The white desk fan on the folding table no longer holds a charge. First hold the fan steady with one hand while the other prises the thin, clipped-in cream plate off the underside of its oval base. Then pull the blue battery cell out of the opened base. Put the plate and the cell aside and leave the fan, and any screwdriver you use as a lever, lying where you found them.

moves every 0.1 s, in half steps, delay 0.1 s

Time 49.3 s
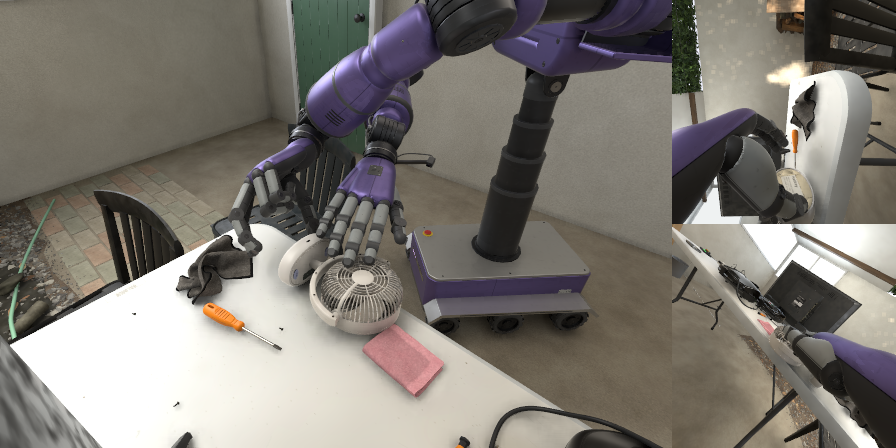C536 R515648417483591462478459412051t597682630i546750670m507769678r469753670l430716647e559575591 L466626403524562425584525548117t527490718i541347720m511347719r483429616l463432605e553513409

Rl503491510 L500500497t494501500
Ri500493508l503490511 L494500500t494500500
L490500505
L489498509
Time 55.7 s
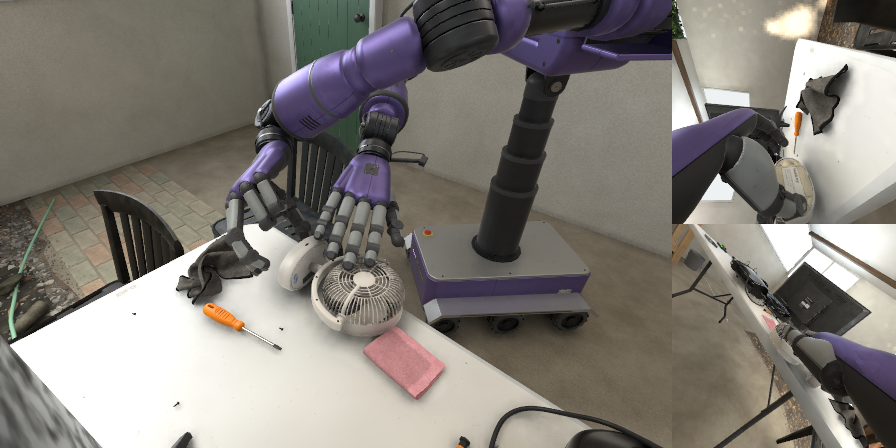C536 R510647417478591466487463408053t597682630i547753666m507769677r469753670l430714650e558569588 L467626394547566442561522576115t526489717i541347720m511347719r483429616l463432605e550521414

L507500501
Ri499485516 L507500504
Rm500493508 L507500504
Ri499485516 L506500502
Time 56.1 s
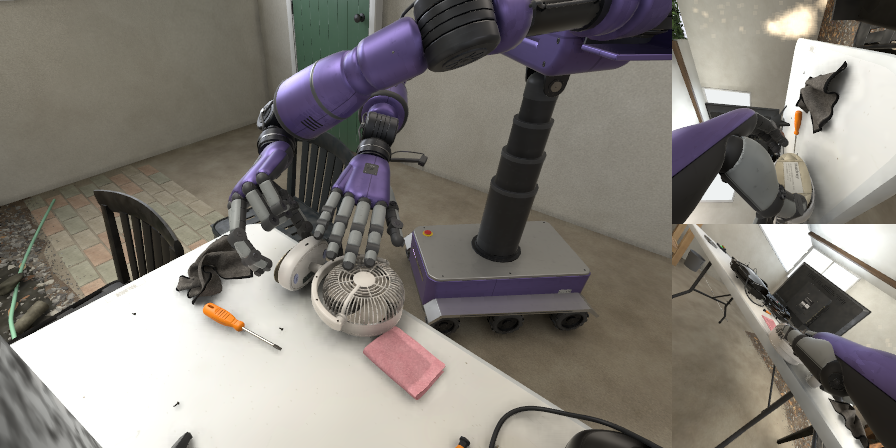C536 R510647417479592466487463408052t597682630i547753667m508769677r469753670l430715649e558569588 L468626394547566442561523576115t526488718i541347720m511347719r483429616l463432605e550521414

Ri499485516
Ri499485516m501494507 L504502501
Ri499484516 Lt500502500
Rm501495506
Ri499484516 L503500500500502500500
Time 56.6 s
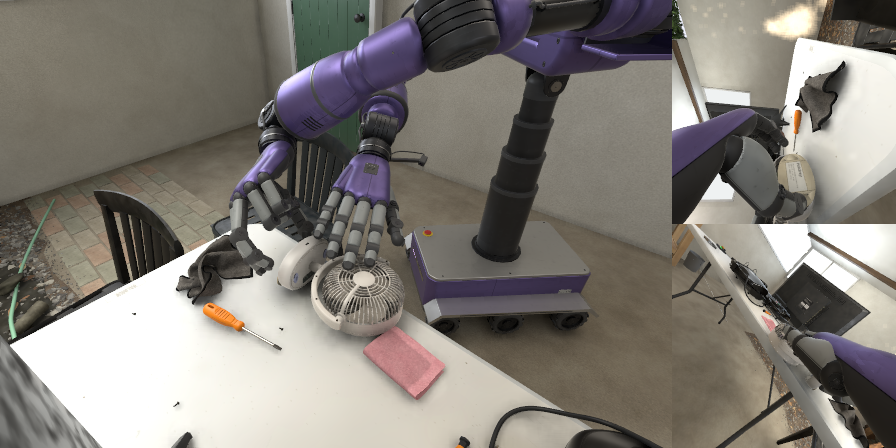C536 R510646417478591465487462408051t597682630i547751669m507767679r469753670l430715649e558570589 L469626395548566442561522576114t527487718i541347720m511347719r483429616l463432605e550521414

L502500504497510500500t499503500
Ri498485516m501496505 L501500508496518502500
Rm501496504 L499502510497520500500t499504500e494500513
Rm501496504 L498502509498520499500e492504512
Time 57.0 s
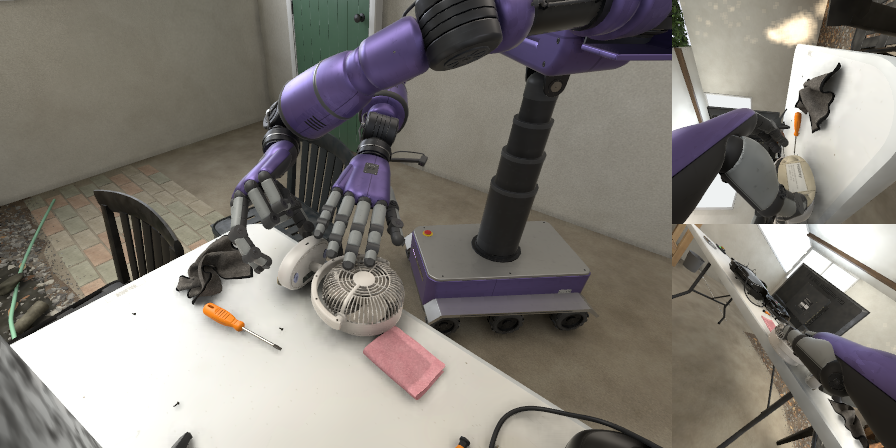C536 R510646417478591465487462408051t597682630i547752669m508768679r469753670l430715649e558570589 L468626396542565437567524570114t527487718i541347720m511347719r483429616l463432605e551518412

L496502507498518499500t498504500e492510512
Rm501497504 L496504507498514499500t498503500
L493500505498510499500
Rm501497504 L493500505500506500500
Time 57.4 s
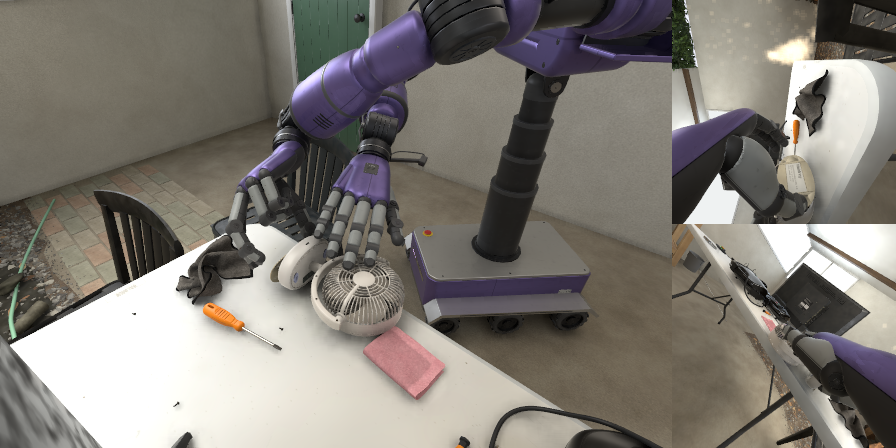C536 R510646417479591465487462408052t597682630i547752669m507768679r469753670l430715649e557570589 L466626397535564431575525561116t526490718i541347720m511347719r483429616l463432605e552517411

L489500506t499500500
Ri498484516m501497503 L486500507t500498500
L486500509
Ri498483516 L486502509t501498500
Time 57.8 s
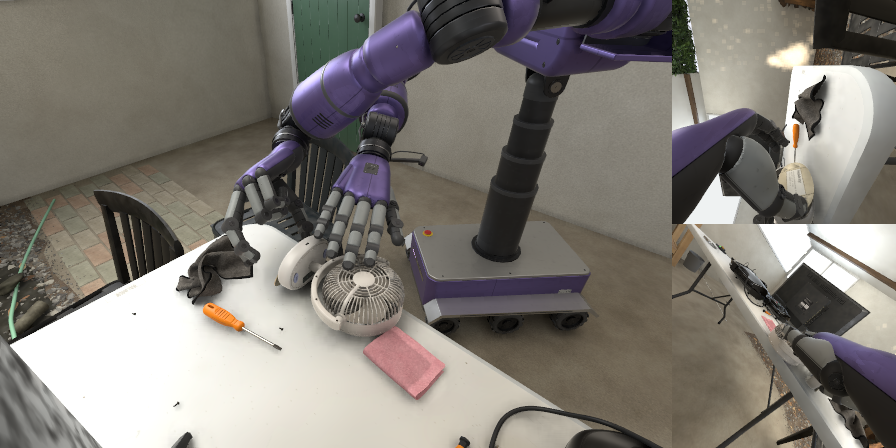C536 R510646417478591465487462408052t597682630i547752669m507768679r469753670l430715649e557570589 L463627399534564431576525560117t526490718i541347720m511347719r483429616l463432605e551517413

L486502509
Rm501498502 L484500510
Ri498483517 L484500510
L485500511
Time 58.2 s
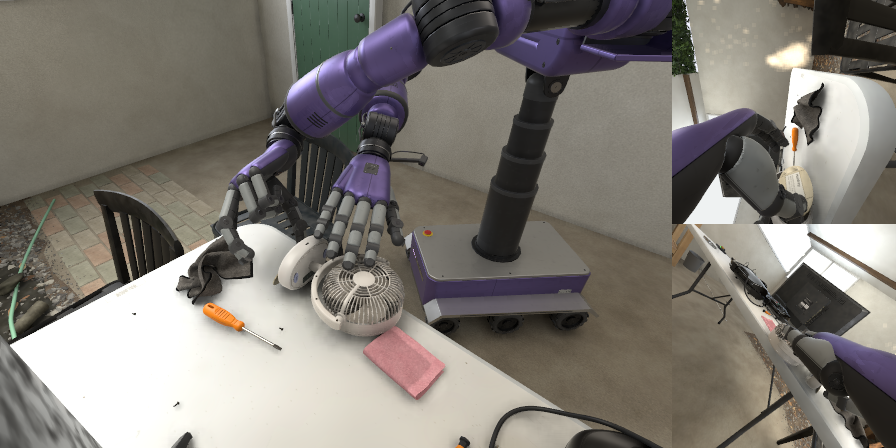C536 R510646417479591465487462408051t597682630i547751668m507768679r469753670l430715649e557570589 L460627401534564431576524560116t526489718i541347720m511347719r483429616l463432605e549519417

Rm502498502 L487500512
L490498515
L496496520500498503500e484522542
L503494527502494501500e482522548
